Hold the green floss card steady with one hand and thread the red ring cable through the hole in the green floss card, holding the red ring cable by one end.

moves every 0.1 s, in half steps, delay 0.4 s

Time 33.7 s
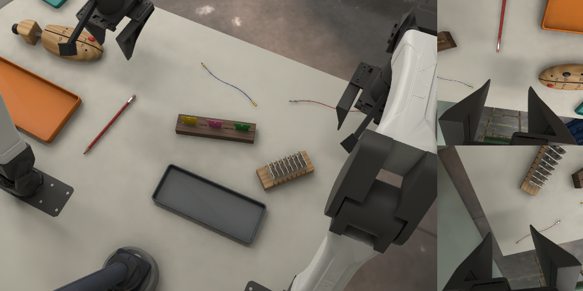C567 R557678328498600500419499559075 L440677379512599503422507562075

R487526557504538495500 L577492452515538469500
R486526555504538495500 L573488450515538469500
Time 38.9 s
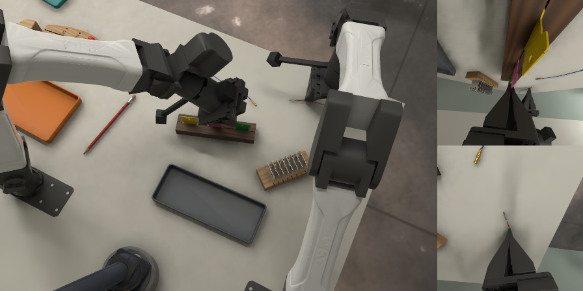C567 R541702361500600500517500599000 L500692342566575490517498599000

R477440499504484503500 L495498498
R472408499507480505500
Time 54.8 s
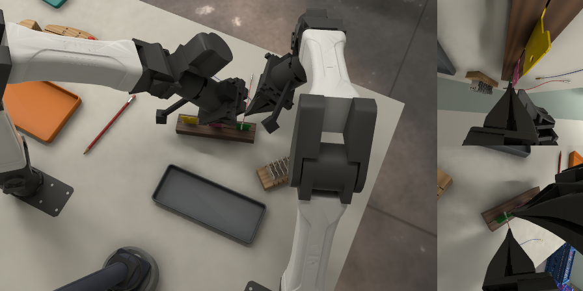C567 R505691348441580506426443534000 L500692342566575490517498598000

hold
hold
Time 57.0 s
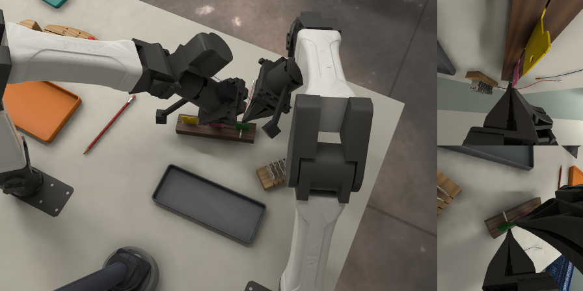C567 R503690343440580499423443528000 L500692342566575490517498598000

R502498499506494499500
hold
R502498499
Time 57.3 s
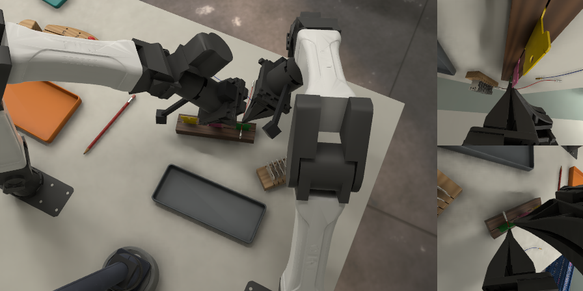C567 R503690343440580499423443528000 L500692342566575490517498598000

hold
hold
R502498499504496500510
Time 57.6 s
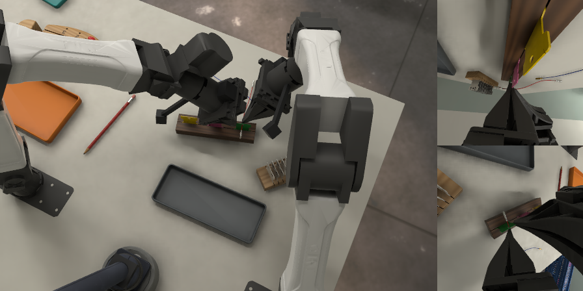C567 R503691343440580499423443527000 L500692342566575490517498598000

R502498499504496500507
hold
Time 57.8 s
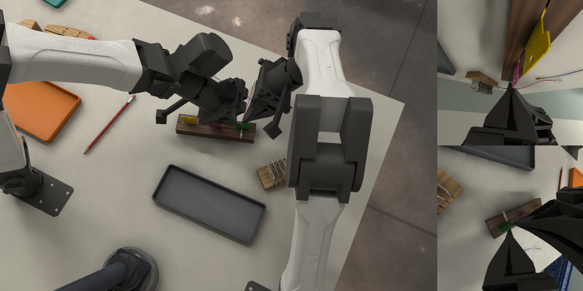C567 R503691343440580499423442526000 L500692342566575490517498598000

hold
R506496499502498499500
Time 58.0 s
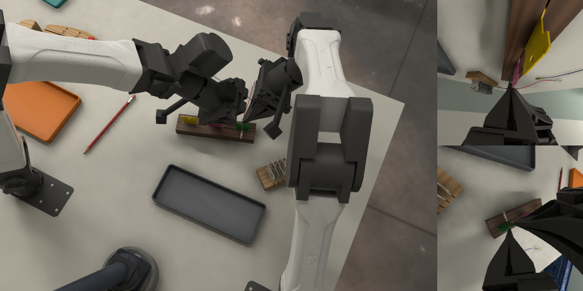C567 R503691343440580499423442526007 L500692342566575490517498598000

R516492500499500498500
R526488502496502497504
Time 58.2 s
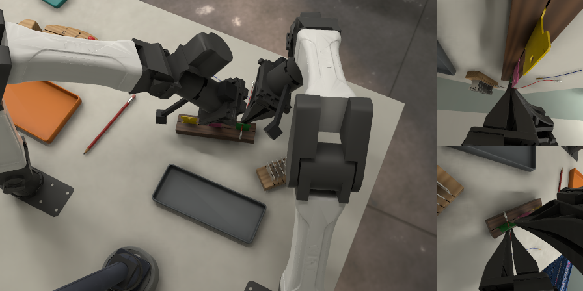C567 R503691343440580499422442525004 L500692342566575490517498598000

R530482502
R534478500498502496505
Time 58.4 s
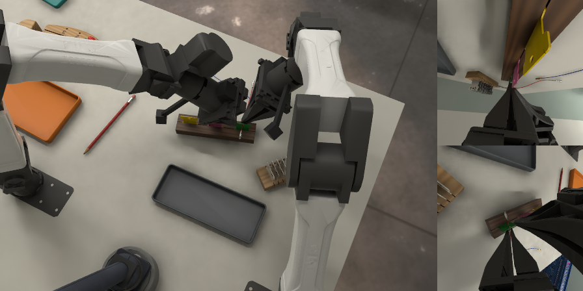C567 R503691343440580499422442525004 L500692342566575490517498598000

R529482491503504494500
R515486474511504492506
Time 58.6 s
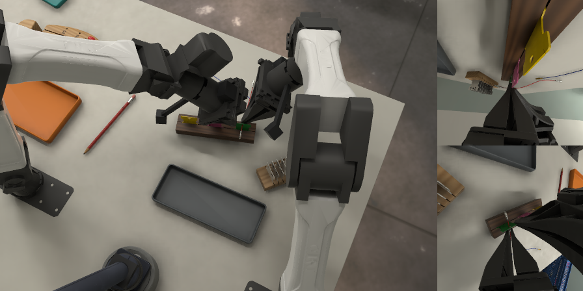C567 R504690343440580499422442526006 L500692342566575490517498598000

R497484456525504487500
R487480450535504486505
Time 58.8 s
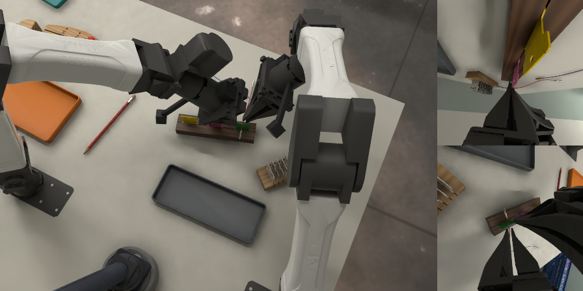C567 R506688344440580501423442526011 L500692342566575490517498598000

R485476467546506484500
R485482492549506485504
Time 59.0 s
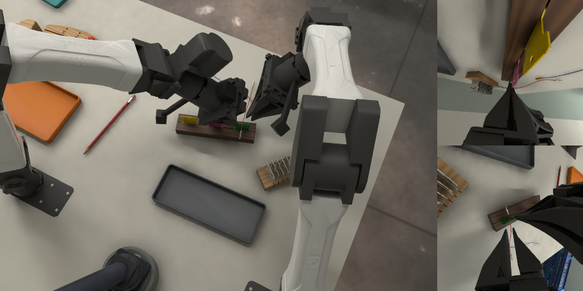C567 R507688343441580501423443527017 L500692342566575490517498598000

R483496507544506488500
R488504516533506489500
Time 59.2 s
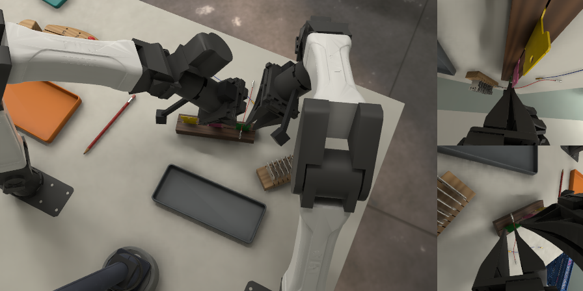C567 R506688336442581502422444527022 L500692342566575490517498598000

R494506519525506491500
hold
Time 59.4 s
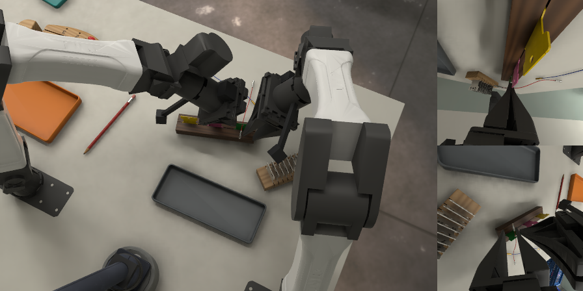C567 R505686332444582511421443521026 L500692342566575490517498598000

hold
hold
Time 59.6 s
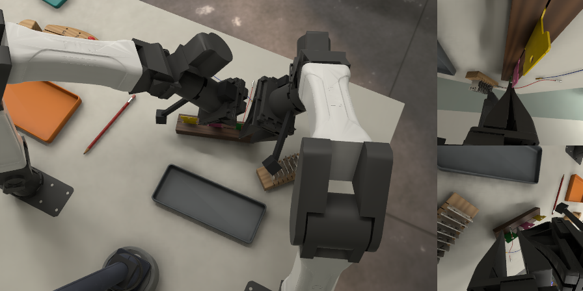C567 R503686331445582517420443518026 L500692342566575490517498598000

R499494512512510496496
R498496513512516498492
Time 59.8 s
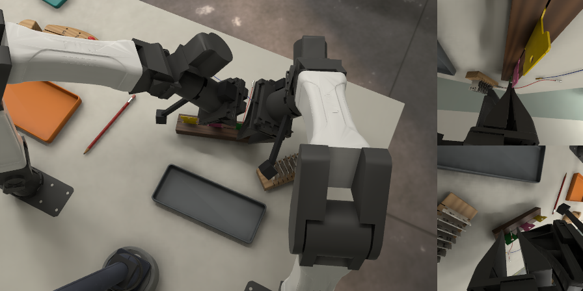C567 R503687332446582520419443517026 L500692342566575490517498598000

R496500514514518497500
R493504517512518498500
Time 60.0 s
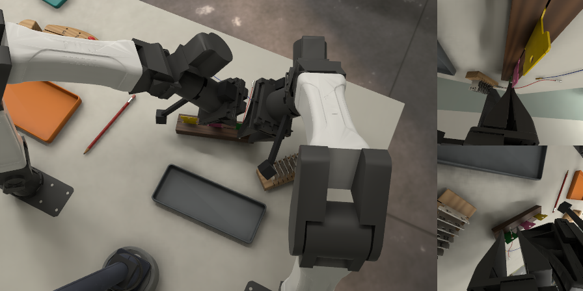C567 R503688333447582521419443516026 L500692342566575490517498598000

R492520518507514496500
R492538515498510496500
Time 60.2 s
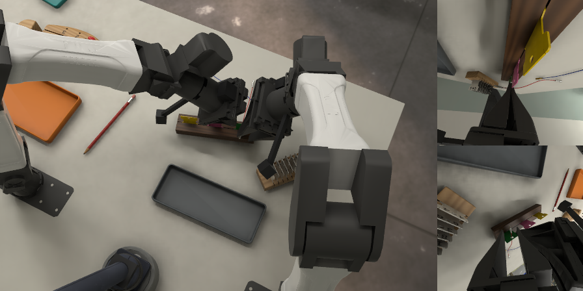C567 R503688334447582523420443517018 L500692342566575490517498598000

R492542511
R493542508
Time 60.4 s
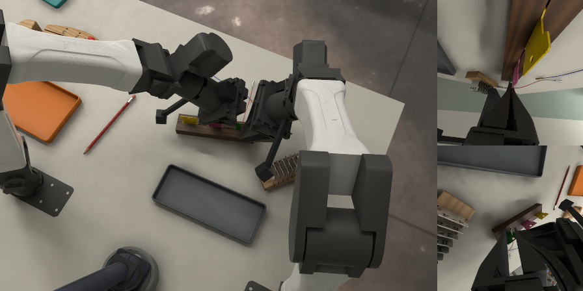C567 R503689333448581526420443520018 L500692342566575490517498598000

R495540503
hold
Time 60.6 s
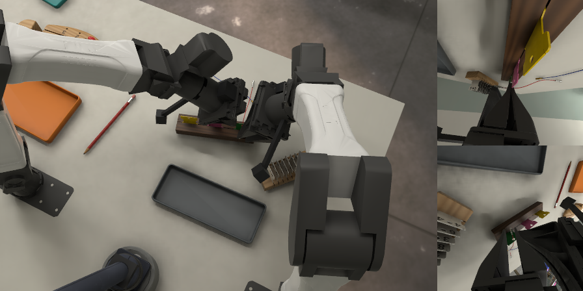C567 R502690334449581528421443521018 L500692342566575490517498598000

R497526499
hold
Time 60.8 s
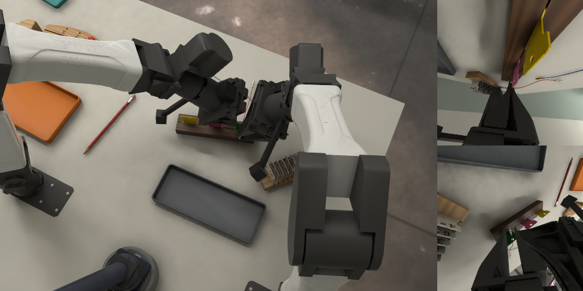C567 R501691335449581529421443522018 L500692342566575490517498598000

R497518499
R493504499497502504500
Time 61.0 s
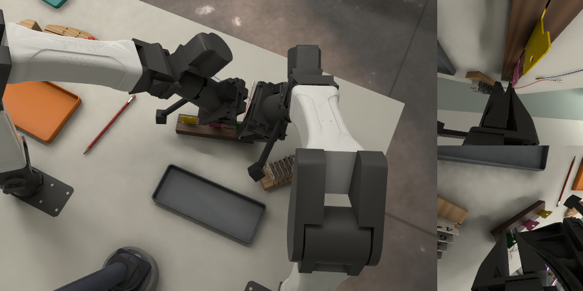C567 R501692335449581528421443522018 L500692342566575490517498598000

R488488499498502508500
R488484499498502510500
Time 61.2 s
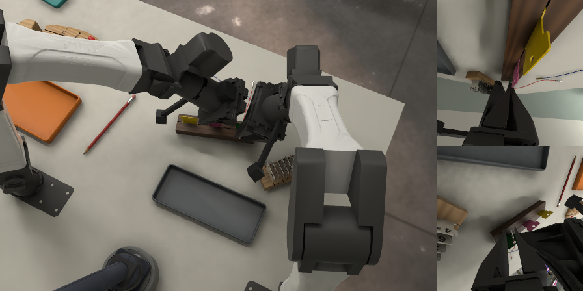C567 R501692336449581529421443522018 L500692342566575490517498598000

hold
hold
R491488500
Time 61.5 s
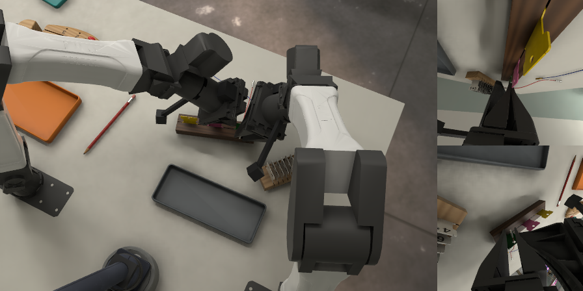C567 R501692336449581529421443523018 L500692342566575490517498598000

R491488500500502504482
hold
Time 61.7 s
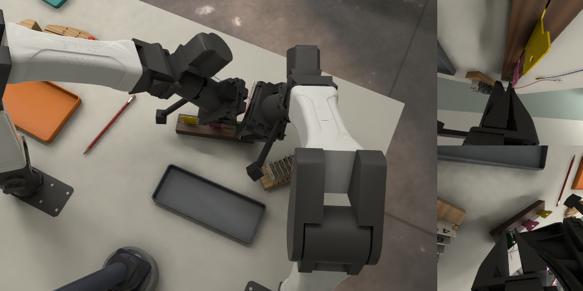C567 R501692336448581529422442523018 L500692342566575490517498598000

R494490501
R494490501500500504500
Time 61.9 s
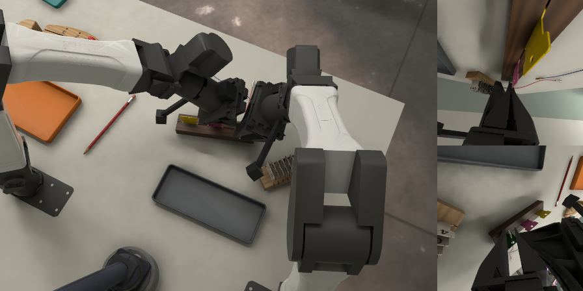C567 R500692336448580529422441523018 L500692342566575490517498598000

R495490498
R493490488497496504500
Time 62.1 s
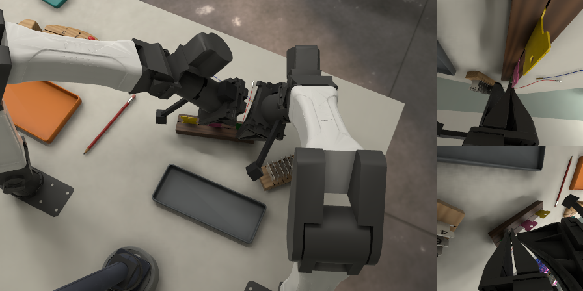C567 R500692336448580529423441523002 L500692342566575490517498598000

R494490476496492505500
R492490468492490506500
R489490463490488507500
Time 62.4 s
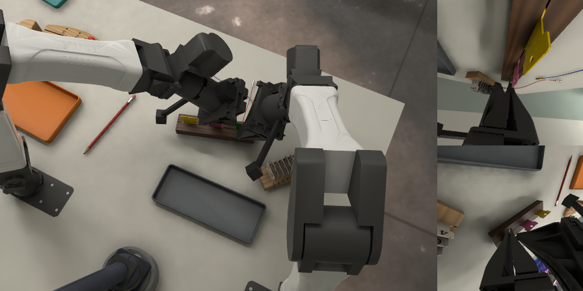C567 R500692336448580529423441523002 L500692342566575490517498598000

R488488461489488508500
R486488462489490508500
R488488468490492507500
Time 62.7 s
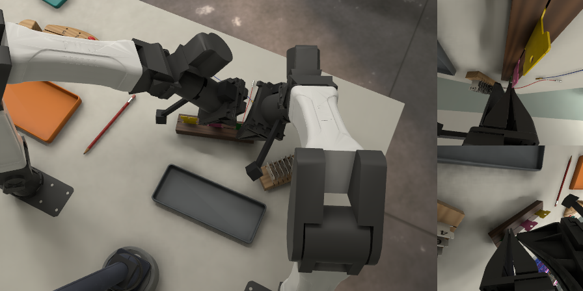C567 R500692335447580528423441523002 L500692342566575490517498598000

hold
hold
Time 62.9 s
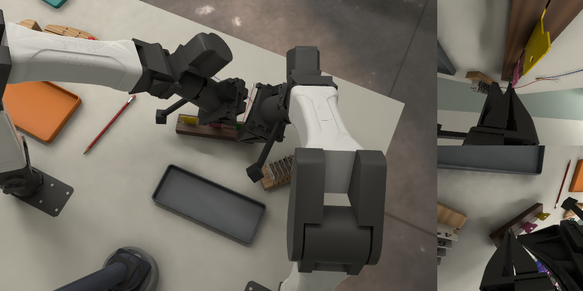C567 R500692333446580525423441523002 L500692342566575490517498598000

hold
hold
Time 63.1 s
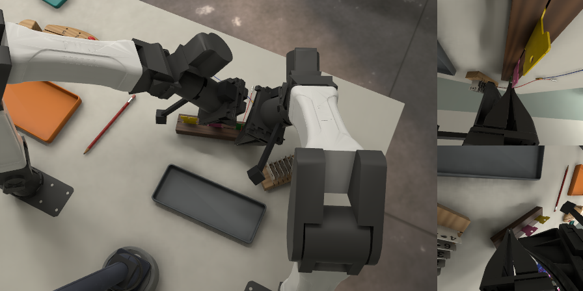C567 R499691331445580522423441523002 L500692342566575490517498598000

R495490491500496504513 L497498499500500500518
hold
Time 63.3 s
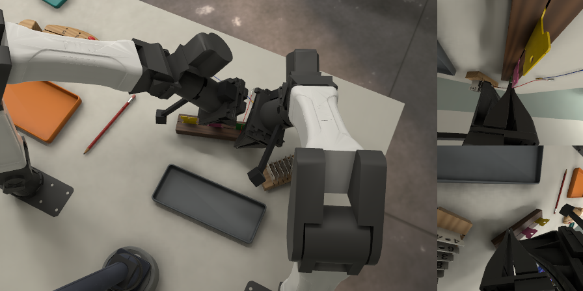C567 R499691330444580521423441524002 L500692342566575490517498598000

hold
R494490492
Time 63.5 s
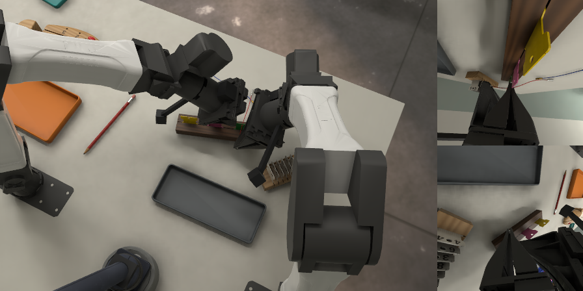C567 R499691330444580520423441524002 L500692342566575490517498598000

hold
R502474499504498503500 L487490498500502500500
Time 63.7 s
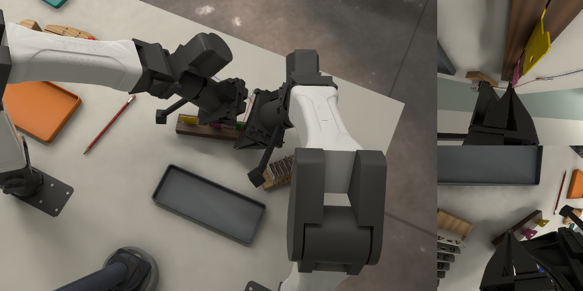C567 R499691330444580520423440524015 L500692342566575490517498598018

R510456506510500502500 L477478499
R517442507512500501503 L467468497500504500503
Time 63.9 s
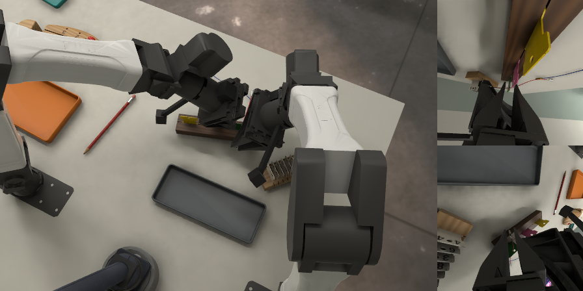C567 R499691330444580520423440523015 L500692342566575490517498598018

R523432506513500502511 L458458498500504500510
R531422504 L452450499
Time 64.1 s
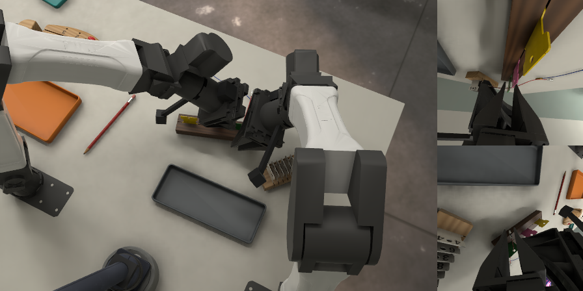C567 R499691330444580520423440523015 L500692342566575490517498598018

R536422495510498502509 L448448501498502501508
R537420485 L439448501
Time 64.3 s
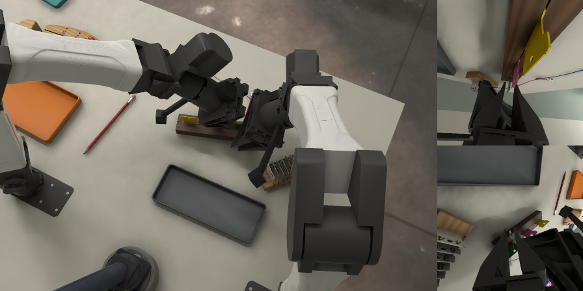C567 R499691329444580520423441524015 L500692342566575490517498598019

R538416478504496503504 L432448500497502504504
R537416476504496503500 L429450499
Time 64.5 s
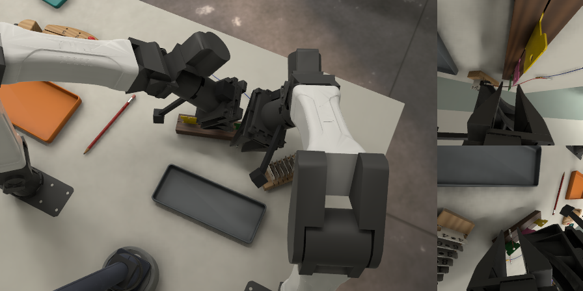C567 R501688330444580522423440523026 L498689342566574490518497598028

R532420474 L435456496496504505500
R521436475 L447468494
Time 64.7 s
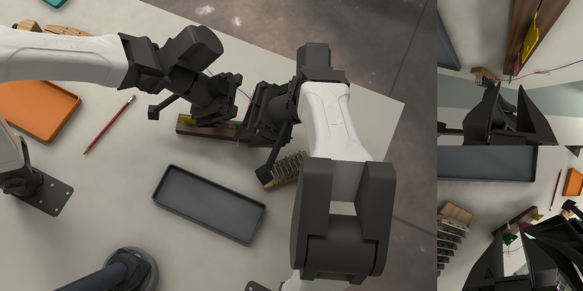C567 R504684330445580524423440523035 L496685342567574490518497598036

R509452479 L459486490
hold
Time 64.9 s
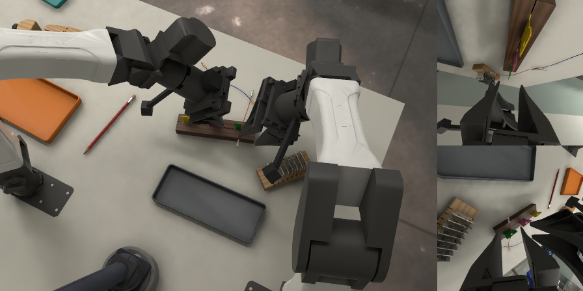C567 R507680330445580524423440523039 L493681343567573491517496598040

hold
hold
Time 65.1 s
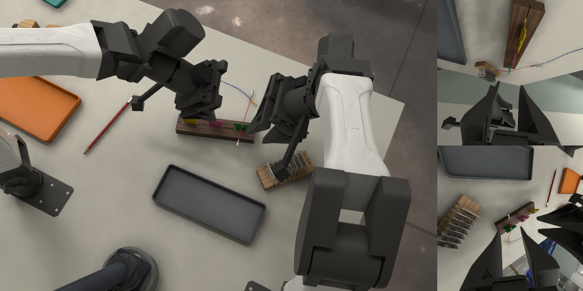C567 R510676329445580524423440523039 L489677344568573491517496598040

hold
hold
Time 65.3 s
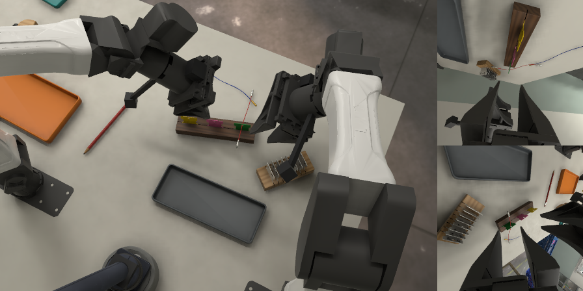C567 R511674327445580523423440523039 L488676344567574490518497598040

hold
hold
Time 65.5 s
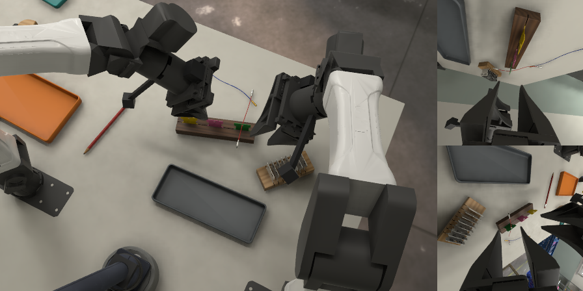C567 R511674326444580522423440523039 L487676343566574489518498598040

L486494496
hold
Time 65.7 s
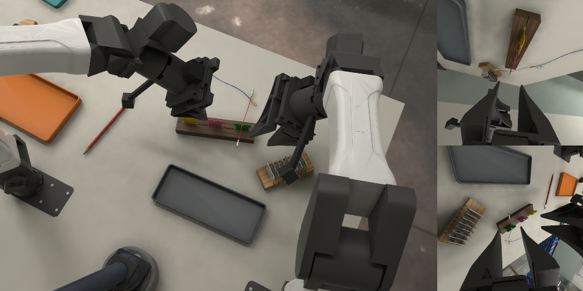C567 R511674326444580521423440523039 L487676343566574489518498598040

hold
hold
